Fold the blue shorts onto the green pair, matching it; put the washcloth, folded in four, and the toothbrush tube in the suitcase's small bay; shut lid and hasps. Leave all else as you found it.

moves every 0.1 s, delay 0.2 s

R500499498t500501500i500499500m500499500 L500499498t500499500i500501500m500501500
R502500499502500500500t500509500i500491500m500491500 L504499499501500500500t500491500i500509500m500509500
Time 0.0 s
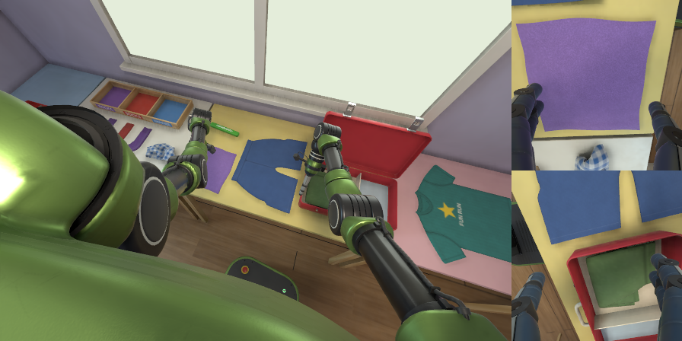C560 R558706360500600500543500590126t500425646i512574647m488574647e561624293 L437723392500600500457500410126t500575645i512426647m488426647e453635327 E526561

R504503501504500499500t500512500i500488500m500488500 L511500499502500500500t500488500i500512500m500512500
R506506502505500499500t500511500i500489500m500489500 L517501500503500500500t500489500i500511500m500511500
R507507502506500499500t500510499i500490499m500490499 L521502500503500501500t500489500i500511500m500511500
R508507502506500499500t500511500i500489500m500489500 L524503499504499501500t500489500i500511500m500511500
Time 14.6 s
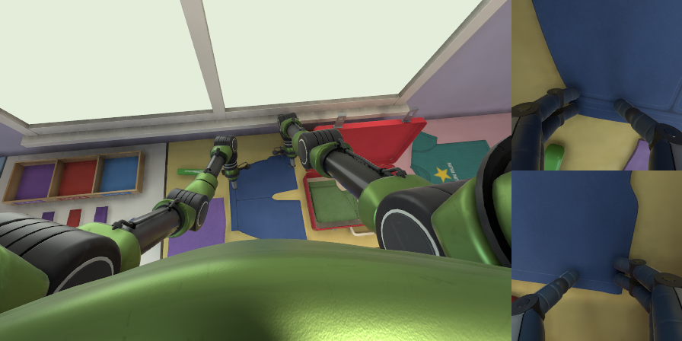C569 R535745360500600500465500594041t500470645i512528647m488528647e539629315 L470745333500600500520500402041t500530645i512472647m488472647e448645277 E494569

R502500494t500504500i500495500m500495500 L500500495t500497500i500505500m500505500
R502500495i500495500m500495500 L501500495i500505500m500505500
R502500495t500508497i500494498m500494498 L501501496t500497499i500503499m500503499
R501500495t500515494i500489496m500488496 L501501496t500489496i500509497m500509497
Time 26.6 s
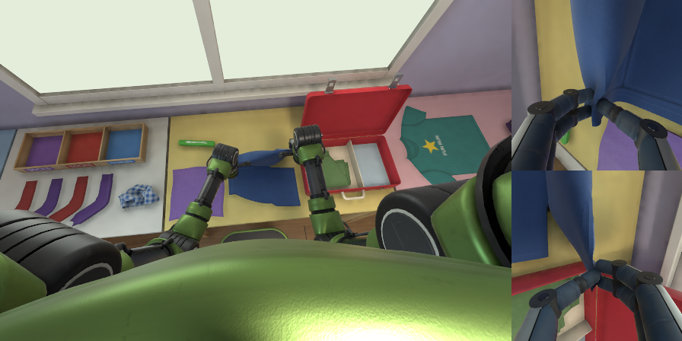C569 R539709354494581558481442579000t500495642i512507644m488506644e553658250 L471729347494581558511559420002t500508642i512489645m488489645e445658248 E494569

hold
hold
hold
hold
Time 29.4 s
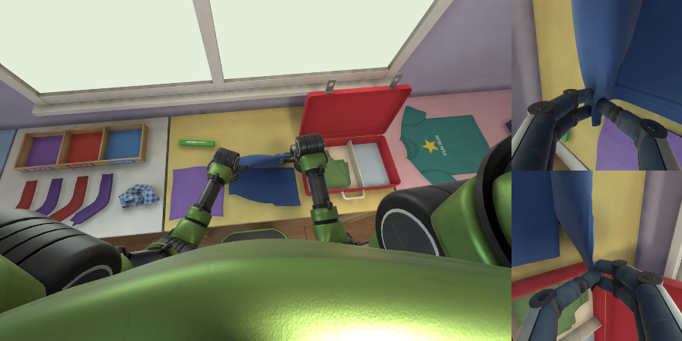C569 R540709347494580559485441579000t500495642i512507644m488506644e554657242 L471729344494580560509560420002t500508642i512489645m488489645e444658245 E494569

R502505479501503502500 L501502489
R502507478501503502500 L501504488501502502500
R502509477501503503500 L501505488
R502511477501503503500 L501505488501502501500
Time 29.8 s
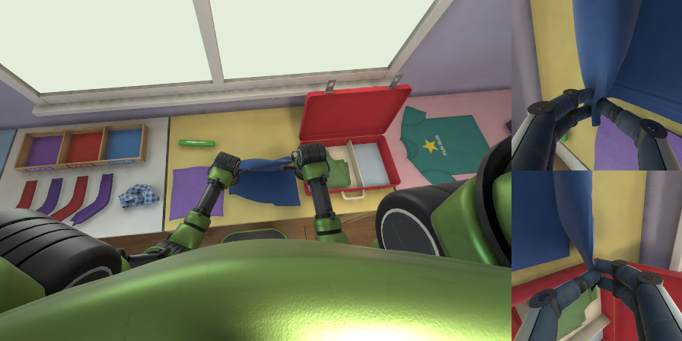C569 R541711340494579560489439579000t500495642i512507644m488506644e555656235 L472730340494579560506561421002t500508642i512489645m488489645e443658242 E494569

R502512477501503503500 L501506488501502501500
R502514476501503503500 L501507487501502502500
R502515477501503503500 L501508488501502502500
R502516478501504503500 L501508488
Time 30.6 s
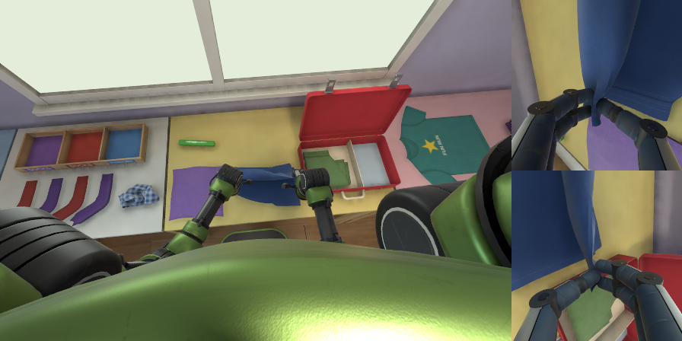C569 R542721325494578563500437578000t500495642i512507644m488506644e557652220 L473735333494578562501563422002t500508642i512489645m488489645e440658237 E494569

R501518486501503502500 L501509492501501501500
R501518487500502502500 L500508494501501501500
R501517489 L500507495
R500516491 L500505495
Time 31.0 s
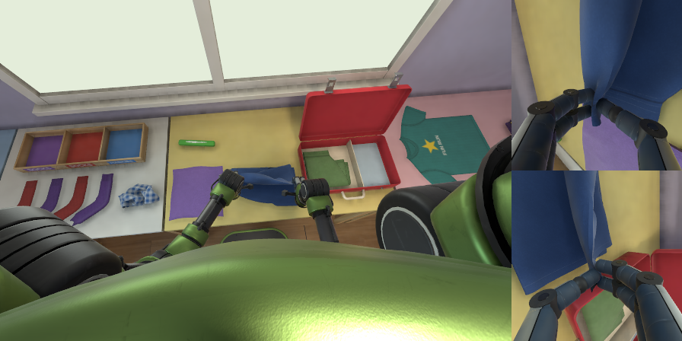C569 R542727320494577564505436577000t500495642i512507644m488506644e557650215 L473739330494577564498564423002t500508642i512489645m488489645e439658235 E494569

R500516492 L500505496
R500515492 L500504496
R500514494 L500503497
R500512494 L500502498
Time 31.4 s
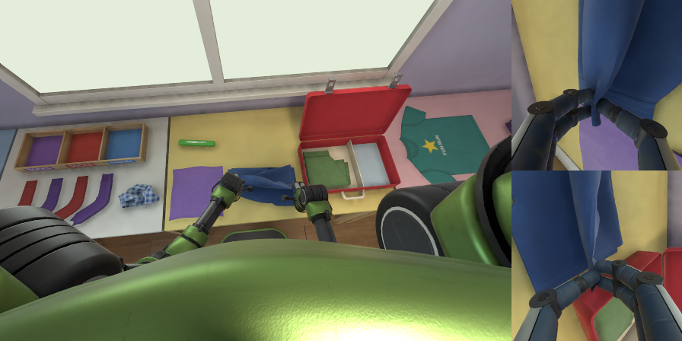C569 R543734317494577564506437577000t500495642i512507644m488506644e557649214 L473741328494577564497564423002t500508642i512489645m488489645e439658235 E494569

R499511496 L499502498
R499510496
R500509497 L500502499
R500508497 L500501499
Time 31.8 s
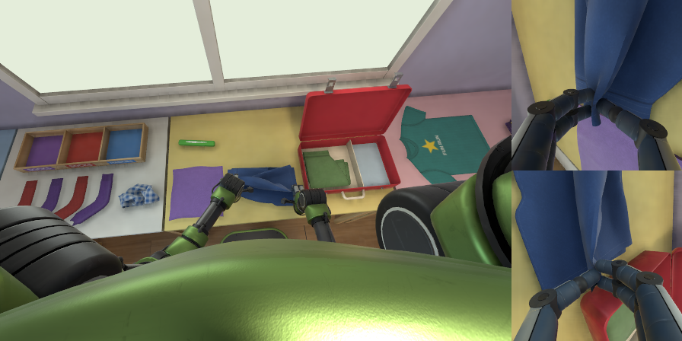C569 R543738315494577564506437577000t500495642i512507644m488506644e557649214 L473742328494577564497564423002t500508642i512489645m488489645e438658235 E494569

R500505498 L500501499
hold
hold
hold
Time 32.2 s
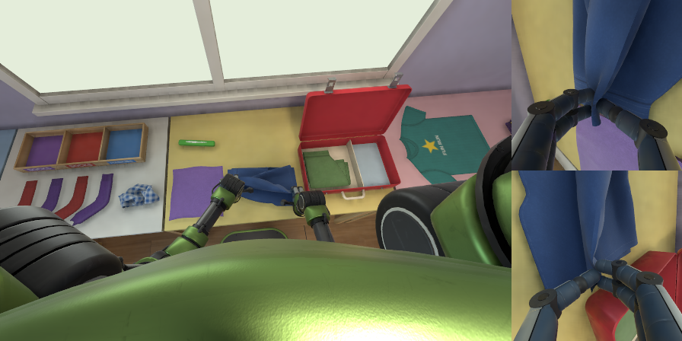C569 R543741314494577564506437577000t500495642i512507644m488506644e558650215 L473743327494577564497564423002t500508642i512489645m488489645e438658235 E494569

Rt500511494i500491496m500491496 Lt500487493i500512494m500511495
R500500499t500497500i500503500m500503500 Lt500501499i500500498m500500499
Rt500481503i500517502m500517502 Lt500516503i500487501m500487502
Rt500475503i500521502m500522502 Lt500522503i500482501m500482501
Rt500478503i500519502m500520502 Lt500522503i500483502m500483502
Rt500489501i500510501m500511501 Lt500511501i500490501m500491501
R500500500m500504500 Lt500503500i500496500
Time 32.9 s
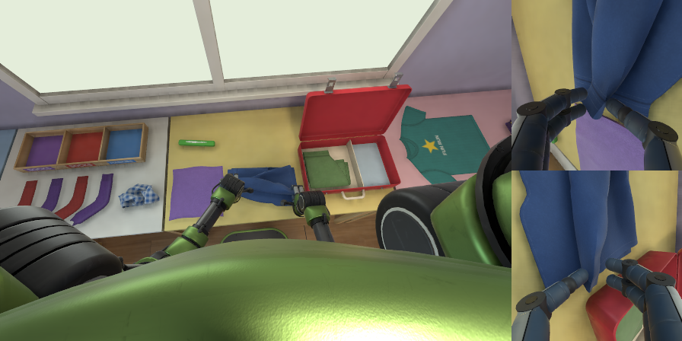C569 R543742314494577564506437577029t500477645i512523646m488522646e558650215 L473743327494577564497564423030t500524645i512477646m488477646e438658235 E494569

Li500499500m500499500
L500500499
R500501499
R500501498 L500501498
R500501498
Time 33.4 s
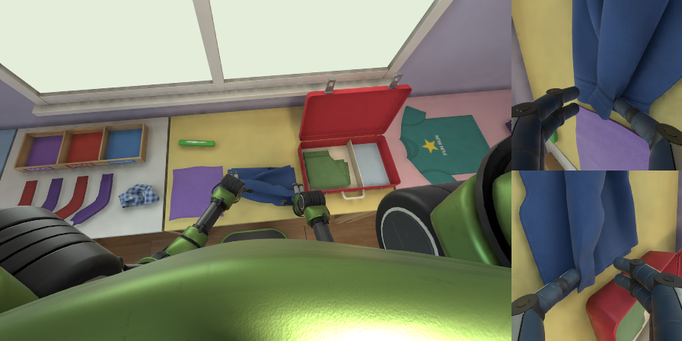C569 R543742314494577564506437577042t500470645i512529647m488529646e557650215 L473743327494577564497564423043t500531645i512471646m488471647e438658235 E494569

R500501498 L500501498
R500501497499500500500 L500500498499500500500
R500501497498500500500 L500500497497500500500
R500501496496500500500 L501500496496500499500
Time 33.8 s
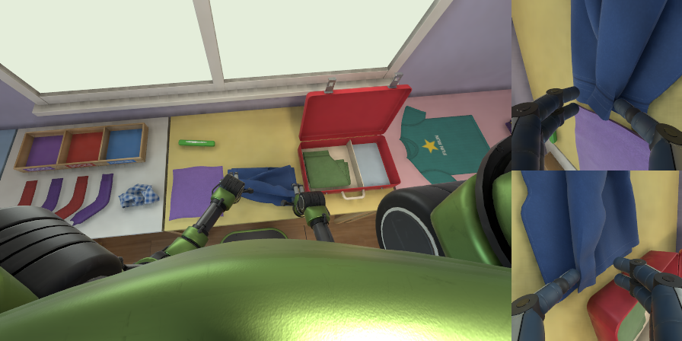C569 R543742313494577564506437577042t500470645i512529647m488529646e557650215 L473743327494577564497564423043t500530645i512471646m488471647e438657235 E494569

R500501496495500500500 L501500495496500499500
R500501495495500499500 L500501494495500499500
R500501493495500499500 L500500493495500500500
R501501492495500499500 L501500492495500500500
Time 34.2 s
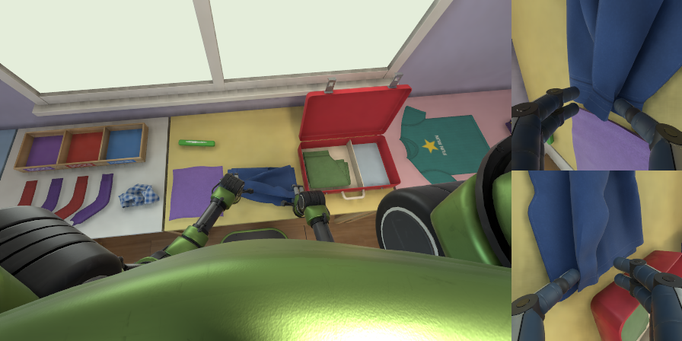C569 R543743312494579561506439579042t500470645i512529647m488529646e557650216 L473743326494579561497561421043t500530645i512471646m488471647e439658235 E494569

R501501491495500500500 L501500491495500500500
R501501490495500500500 L501501491495500499500
R501502489495500500500 L501501490495500499500
R501502489495500499500 L501501489495500499500
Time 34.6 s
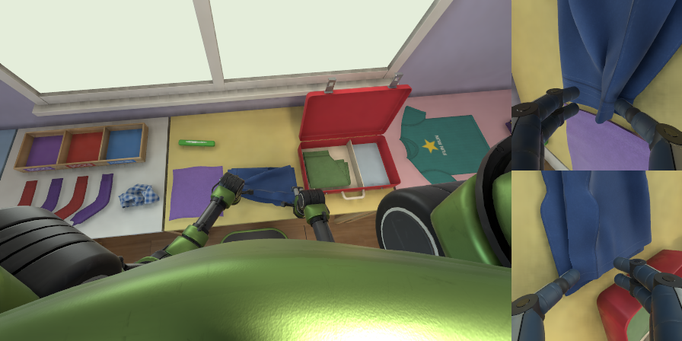C569 R543743309495583556506445583042t500470645i512529647m488529646e557650216 L473744323494583556498556417043t500530645i512471646m488471647e439658235 E494569

R501502491496500499500 L500500491496500500500
R500501494 L500500494
hold
hold
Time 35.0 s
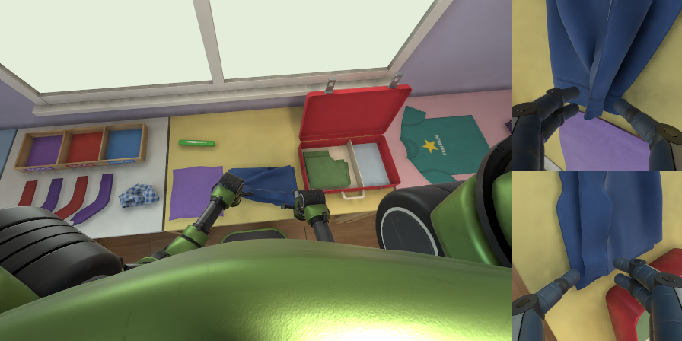C569 R543744306495586551505450586042t500470645i512529647m488529646e557650216 L474744319495586551498551414043t500530645i512471646m488471647e439658235 E494569

hold
R497498505496500500500 L500497502495500499500t500504500i500496500m500496500
R495497510491500499500 L500495504490500499500t500506500i500494500m500494500
R493497513488500499500 L500494505487500499500
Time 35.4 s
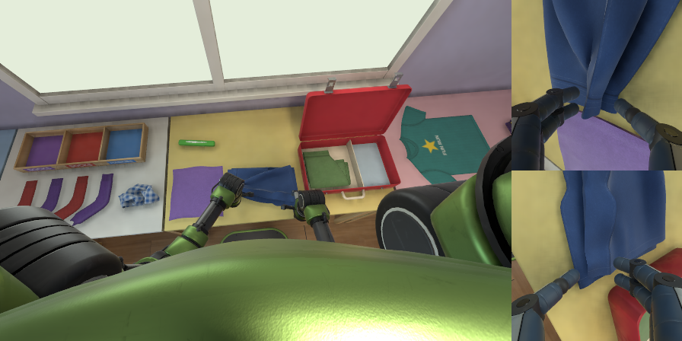C569 R543744305495587550505451587042t500470645i512529647m488529646e558650216 L474744319495587550498550413043t500531645i512471646m488471647e438658235 E494569

R493497513487500499500 L499495506486500499500
R493498512487500499500 L499496505486500499500
R493498511487500499500 L499497505486500499500
R494499509488500499500 L500498504486500499500
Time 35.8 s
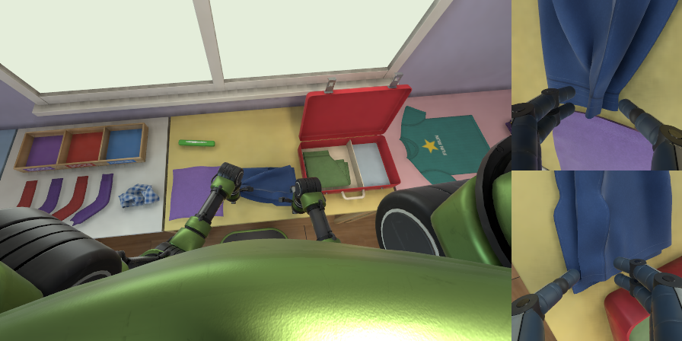C569 R541744308496592539505461592042t500470645i512529647m488529646e557653224 L474743320496592538499538407053t500536645i512465646m488465647e442658240 E494569

R495499507488500499500 L500498504486500499500
R496500506488500499500 L500500503488500499500
R497502505489500499500 L500501503489500499500
R497504504490500499500 L500503503490500499500
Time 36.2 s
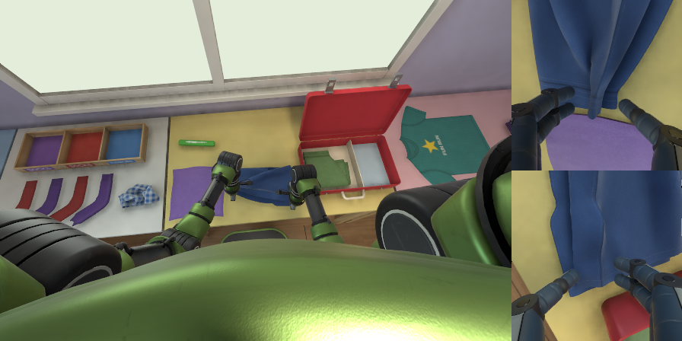C569 R539743312498597523504478597042t500470645i512529647m488529646e556656235 L474742321498598519499519402054t500536645i512465646m488465647e446657250 E494569

R497505503490500499500 L500504504491500499500
R498506503490500499500 L500505503491500499500
R498507503490500499500 L501506503491500499500
R499507502490500499500 L500506502491500499500
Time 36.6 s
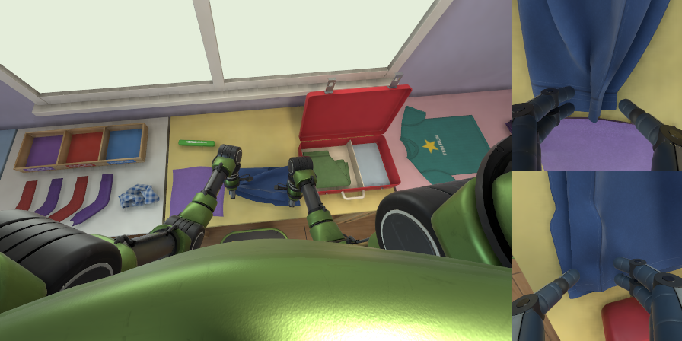C569 R538745313499600510504490599042t500470645i512529647m488529646e554657244 L474743322499600507499507400054t500536645i512465646m488465647e448656258 E494569

R499505501491500499500 L500505501492500499500
R499504500494500499500 L500504498
R499503499 L501503494497500500500
R500502498 L501502490499500500500
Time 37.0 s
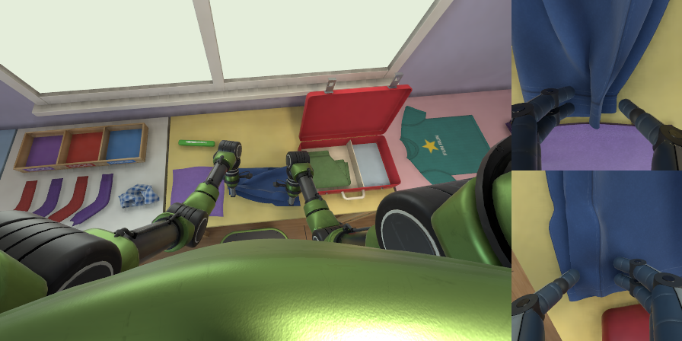C569 R538747314500600499504501600042t500470645i512529647m488529646e552658253 L474745323500600497499497400054t500536645i512465646m488465647e450654267 E494569

R500501496 L501501488
R500500496 L501501489
R500500496 L501501490
R500500496 L500500492
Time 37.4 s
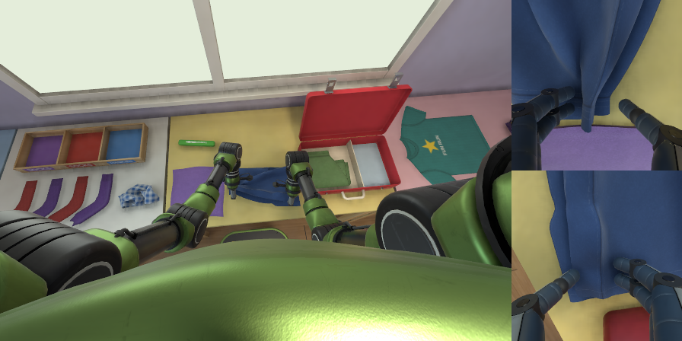C569 R538748313501600496504504600042t500470645i512529647m488529646e552658255 L474746320500600495499495400054t500536645i512465646m488465647e450654266 E494569

R500500495 L500500492
R500499494 L500500491
R500499494 L501500491
R501500493 L501500491
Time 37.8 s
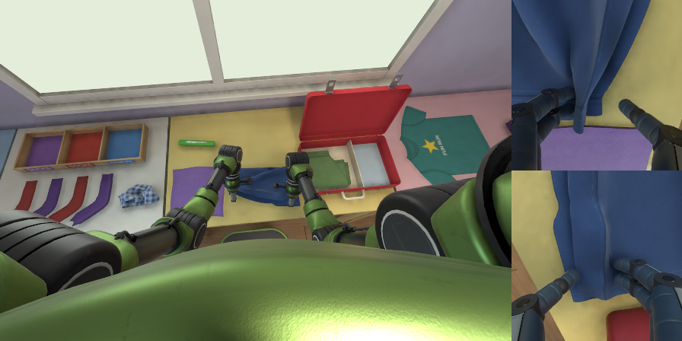C569 R538749312501600496504503600042t500470645i512529647m488529646e552658254 L474747317501600495499495400054t500536645i512465646m488465647e450655263 E494569

R501500493 L501500492
R501500492 L500500492
R500499492 L500499493
R500499492 L500499493
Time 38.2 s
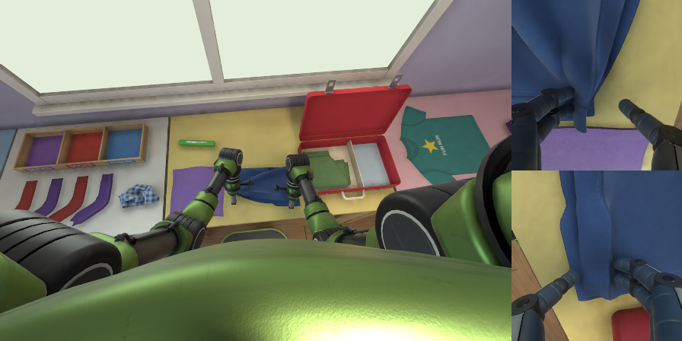C569 R538749310501600497504503600042t500470645i512529647m488529646e552658252 L475747314500600495499495400054t500536645i512465646m488465647e449656261 E494569

R500499491 L501500493
R501500490 L501500492
R501500490 L501500493
R501500490 L500499494
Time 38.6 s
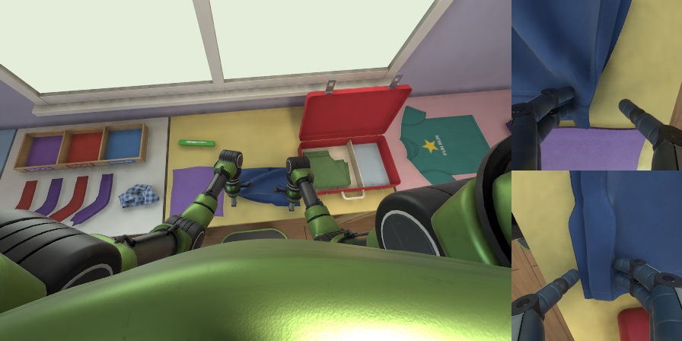C569 R538748307501600496504503600042t500470645i512529647m488529646e553658249 L475747312500600495499495400054t500536645i512465646m488465647e449656259 E494569

R500500490 L500499495
R500500492
R500499496
hold
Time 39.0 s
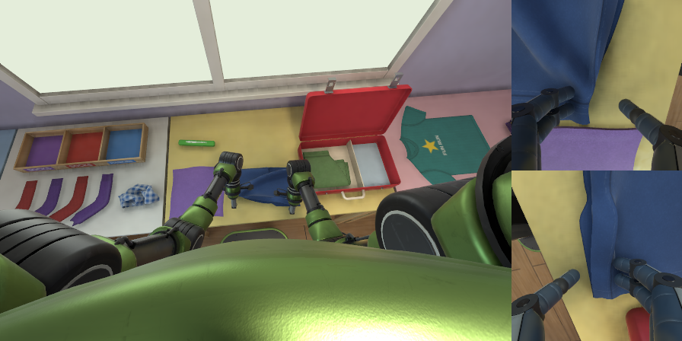C569 R539749304501600496504503600042t500470645i512529647m488529646e554658246 L475747310500600495499495400054t500536645i512465646m488465647e448656257 E494569

L500500499
hold
Rt500498500i500502500m500502500
R500498499501501500500 L500498499501500500500
R500496499502502501500 L499497499503500500500
R500495499503502501500 L499496498504500500500
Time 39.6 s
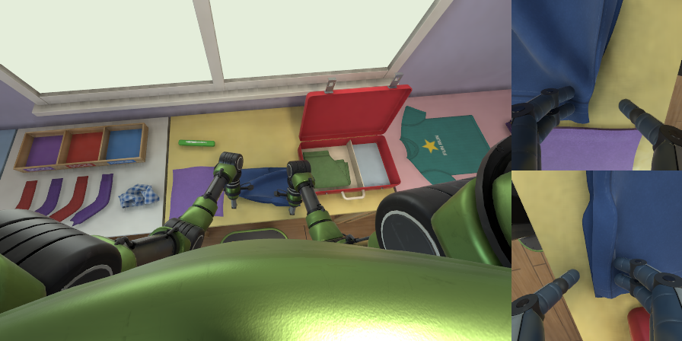C569 R539748303501600497504503600043t500469645i512530647m488530646e554658246 L475747310501600495499495400054t500536645i512465646m488465647e448657257 E494569

R500495499504502501500 L499495498504500501500
R499495499505502500500 L499494499505500501500
R499494499505503500500 L498494499505500501500
R499493499505503500500 L497494499505500500500
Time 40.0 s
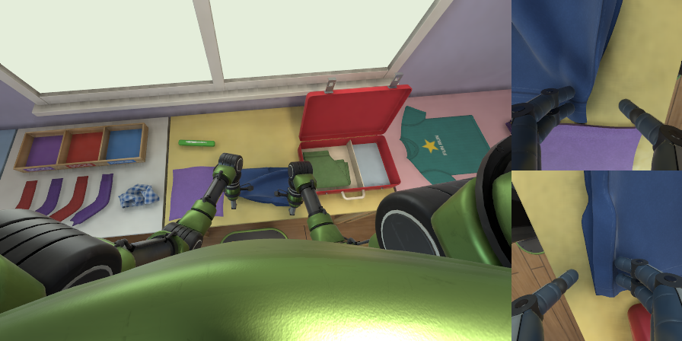C569 R539747303500600500507500600045t500468645i512531647m488531646e554657243 L475746310500600499499499400054t500536645i512465646m488465647e447657254 E494569

R499492499505503501500 L496494499506500500500
R498492500506503501500 L495494499507500500500
R497492499507504501500 L494493499507500501500
R497492500508504501500 L493492499508500501500
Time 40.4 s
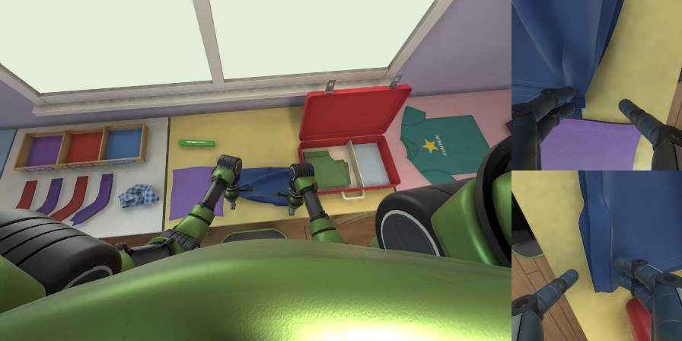C569 R538745303499600506510494599045t500468645i512531647m488531646e555657239 L474744310500600505499505400054t500536645i512465646m488465647e445658249 E494569

R497492500508505501500 L492491499508500501500
R495492501505508502500 L490490499508499501500
R491492502502512502500 L488489500506499500500
R486491504500516503500 L483488502505499500500
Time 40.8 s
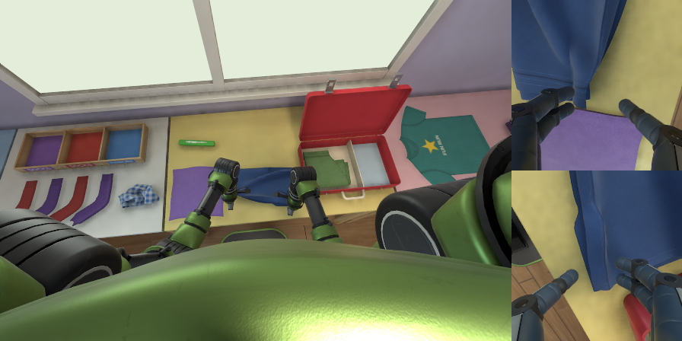C569 R537742304499599516516485598045t500468645i512531647m488531646e556656233 L471741310499599515499515401054t500536645i512465646m488465647e443658243 E494569

R480490506499518503500 L478487503505499500500
R474490509499519503500 L473486505505499501500
R468490511499519503500 L469486505505498501500
R464491512499520503500 L465486506505498500500
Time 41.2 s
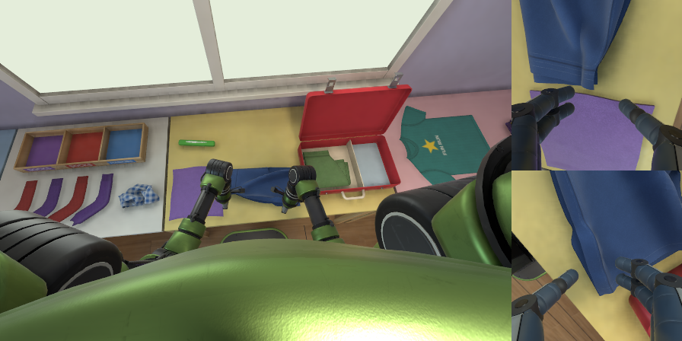C569 R532739306499599516535485592045t500468645i512531647m488531646e557656233 L465736311498598522501522402054t500536645i512465646m488465647e441658237 E494569

R460491513499521504500 L462486506506498500500
R459492514499521504500 L461488507506499501500
R459493513499521504500 L462490506506499501500
R461495513499521504500 L464493504505498501500
